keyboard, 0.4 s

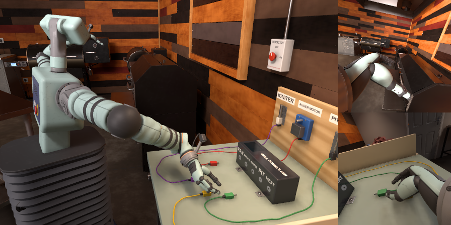R 154 491 612, 81 55 -22, -29 5 -96, 14, tips 13 21 104, 13 58 106, 5 37 62. L -447 94 1548, 68 51 53, 52 18 -83, 81, tips 13 10 103, 18 -89 104, 3 -89 105. Base. Camera 527, 0 35 94, 100 1 0

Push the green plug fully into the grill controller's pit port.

R> d17 f21 s7 x1
